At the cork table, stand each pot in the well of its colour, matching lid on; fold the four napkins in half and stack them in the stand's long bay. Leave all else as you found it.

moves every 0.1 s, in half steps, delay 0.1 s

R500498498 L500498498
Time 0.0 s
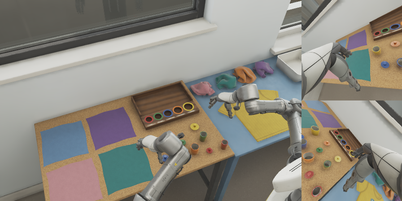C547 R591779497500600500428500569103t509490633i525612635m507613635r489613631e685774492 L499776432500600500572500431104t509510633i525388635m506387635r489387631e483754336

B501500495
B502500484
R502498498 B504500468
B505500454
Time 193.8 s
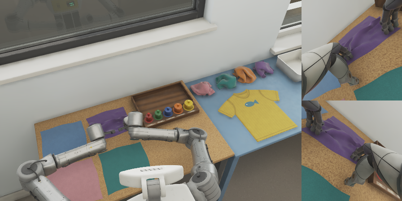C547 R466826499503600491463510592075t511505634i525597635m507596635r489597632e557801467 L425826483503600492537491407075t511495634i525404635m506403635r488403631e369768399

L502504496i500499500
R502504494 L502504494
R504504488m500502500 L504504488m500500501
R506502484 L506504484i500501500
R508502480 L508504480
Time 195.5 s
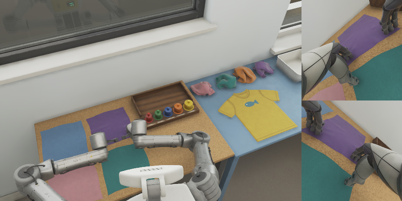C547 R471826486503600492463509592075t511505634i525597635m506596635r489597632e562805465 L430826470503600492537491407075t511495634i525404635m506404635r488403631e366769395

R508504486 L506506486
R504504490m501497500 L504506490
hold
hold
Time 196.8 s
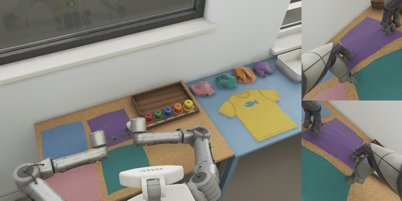C547 R469823489503600493462508592056t513514634i525587635m507587635r489587632e562799468 L429823472503600492538492408062t513486634i525412635m506404635r489412631e367768396

R477500557i500501500 L479500553504498500500m500504500
R477500557504498502500m500501500 L477500553504498502500m500505500
R475498557504498504500 L477500555504498502500m500505500e516498520
R475500557504498504500 L479500555504498502500m500504500
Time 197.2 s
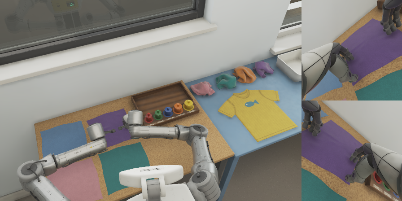C547 R464823502503600494460506592054t513516634i525586635m506587635r489587632e558796469 L424823484502600494539494408056t513484634i525414635m506409635r489413631e370768399

R477500555e470500501 L479498553506498502500
R479502551504500502500 L481500546
R485508538506500502500 L485508536
R491512526 L491514524
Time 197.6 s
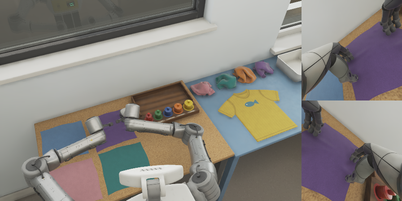C547 R459824514502600496460505591055t513515634i525586635m507587635r489587632e552795470 L419824496501600496540496409055t513485634i525413635m506413635r489413631e373768403

R494514514 L494516512
R498512506 L498512504502498500500
R500506500 L500506502
R500502500
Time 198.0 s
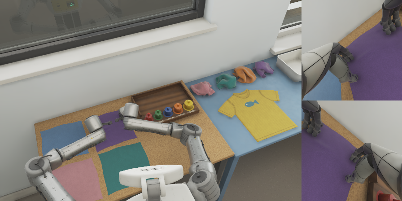C547 R458827518502600497459503591055t513515634i525586635m507587635r489587632e550796470 L417827500501600497541497409054t513485634i525414635m506414635r489413631e375770405

R500500500
hold
Li500498500m500498500
L500504498502500502500i500497500
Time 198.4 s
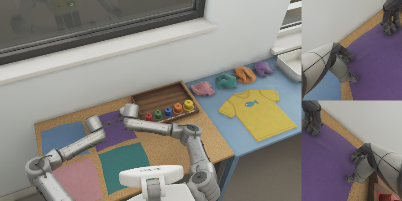C547 R458827518501600498459502591055t513515634i525586635m507586635r489587632e550796470 L417827501501600498541497409054t513485634i525415635m506415635r489413631e375770405

R500500502502498502500 L500504500504502502500m501498501
R500504502 L500504500
R502506500 L500506500i500496501
R502508498 Lm500497501
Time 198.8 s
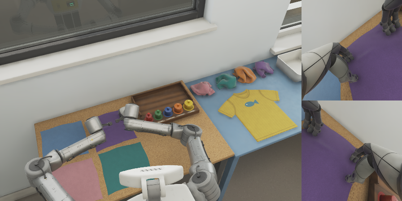C547 R457827519500600499459501591054t513515634i525586635m507586635r489587632e551797470 L417827501500600500540500408054t513485634i525414635m507415635r489413631e375771404

Ri500501500
R500508500 L500508500i500496500
Rm500501501 Lm500496501
hold
R502510498m500502501
Ri501502501 Li501495500
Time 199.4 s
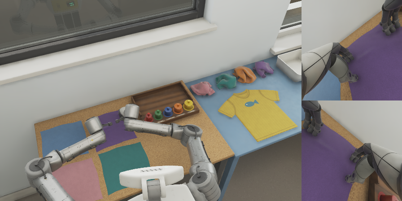C547 R457827519500600500459500591054t513515634i525586635m507586635r489587632e551797469 L417827501500600500540500408054t513485634i524414635m506415635r489413631e375771404

L500510500m500495501
hold
R500510500m500502501
Lm500494501
hold
Rt500502500i500499500m500499501r500498500 Lt500498500i500500501m500499501r500502500
Rt501505500i500495500m500495500r500495500 L500508500t501495500i500504500m500504501r500505500
Rr500495500 Li500505500
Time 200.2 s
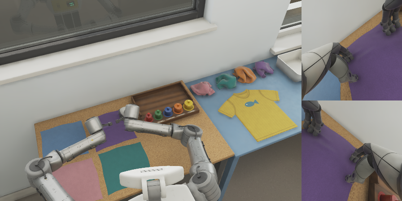C547 R457827519500600500459500591054t513515634i525586636m507586635r489587632e551797469 L417827501500600500540500408055t513485634i525414635m506414635r489413631e375772404

R502508498t501505500i500495500m500495500r500495500 Lt501495500i500505500m500505500r500505500
Ri500495500m500495500r500494500 L502508496i500505500m500505500r500505500
Rt501504500m500495500r500494500 Lt501495500i500505500m500505500r500505500
Rt501504500i500494500m500495500r500494500 Li500505500m500505500r500505500
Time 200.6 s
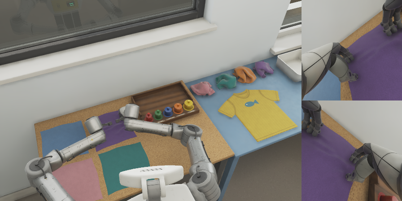C547 R457827519500600500459500591045t514521634i525583636m507581635r489580632e551797469 L417827501500600500540500408048t513481634i525417636m506418635r489420631e375771404

Ri500499500m500495500r500494500 Lt501495500i500505500m500505500r500505500
Rt501503500m500495500r500494500 L502506494t501495500i500506500m500505500r500505500
Rt501503500m500495500r500494500 Lt501495500i500501500m500505500r500505500
Rt501503500m500495500r500494500 L502508496t501495500m500505500r500505500
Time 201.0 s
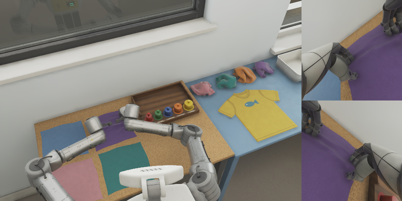C547 R457827519500600500459500591039t514524634i525584636m507576635r489572632e551797469 L417827501500600500540500408041t514477634i525418636m507422635r489426631e375771404

Rt501503501m500494500r500494500 Lt501495500m500505500r500505500
Rt501503501m500499500r500494500 Lt501495500m500506500r500505500
Rt501504500r500494500 Lt501494500m500501500r500505500
Rt501506500r500494500 Lt501495500r500505500
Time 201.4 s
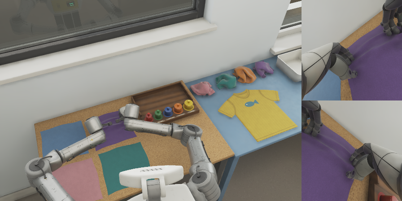C547 R457827519500600500459500591034t515528635i525583636m507573636r489564632e551797469 L417827501500600500540500408035t515473635i525418636m507425636r489433631e375771404

Rt501506500r500494499 Lt501495500r500505500
Rt501506500r500493499 Lt501494500r500505500
Rt501508500r500494500 Lt501493500r500505500
Rt501513497i500493499m500496499r500515500 Lt501493499r500505500
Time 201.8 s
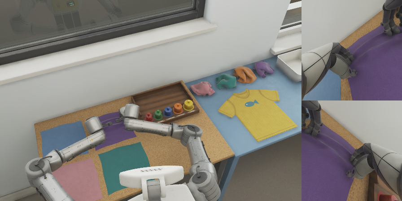C547 R458827519500600499459501591032t515530635i525583636m507574636r489556631e551797469 L417827501500600500540500408032t515469635i525417636m507424636r489439631e375771404

Rt503524492i499486498m499492498 Lt501496499i500502500r500499500
Rt504532487i499482496m499489497r500512500 L502508500t502485496i499508499m500505499r500486500
Rt502522490 Lt503475491i499514497m500508497
Rt500510495i499489497r500499500 Lt503470488i499517496m500509497
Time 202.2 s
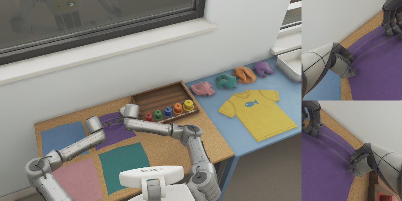C547 R457827519500600499459501591000t519553628i524573634m506566634r489570631e551797469 L417827501501600499540499408027t516466635i525419636m507426636r489438631e375771404

Rt499505498m500497499r500498500 Lt501481492i499515497r500498500
Rt499505498i499491498 Lt499492497i499509498m499503499
R502506496t499505498r500498500 L502504496t499493497i499509498m499503499r500502500
R502508496t499506498i499490498m500497500 L502506496t499493497i499510498m500504500r500502500
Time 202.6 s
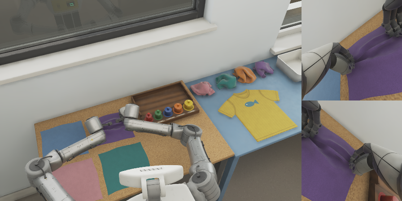C547 R457828519500600499459501591000t521558626i524570634m506562633r489568632e551797469 L417827501500600500540500408000t520443627i524428634m506433633r489429631e375771404

Rt499506498 Lt499492496m500504499r500502500
R502510496t499507497m500497499r500499500 L502508496t499492496i499511497
Rt499507497i499488497m500496499r500498500 Lt500491496m500504499r500502500
Rt499508497 Lt500491496
Rt499508497r500498500 Lt500491496
R502510496t499508496i499488496m500496498 Lt500490496i499512497r500501500
Rt500509495i499487496m500495498r500498500 L502510496t500490495m500504499
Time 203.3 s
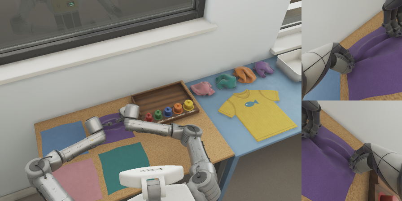C547 R457827519500600500459500591000t520559628i524570634m506561634r489564632e551797469 L417827501500600500540500408000t520443628i524429634m506435634r489433631e375772404

Rt500509495 Lt500490495
Rt500509495 Lt500490494i499513496m500505498r500501500
R502508496t500509495 L500508496t500490494
Rt500509495 Lt500489494
R502510496t500509495 L502508496t500489495
Rt500509495 L502508496t500489495
Rt500509495 Lt500489495
Rt500509495 Lt500488494i499513497
Rt500509495 L500510496t500488494
Rt500509495 Lt500489494
Rt500509495 L500510496t500488494i499513496r500501500
Rt500509495 Lt500488494
Rt500509495 Lt500487493
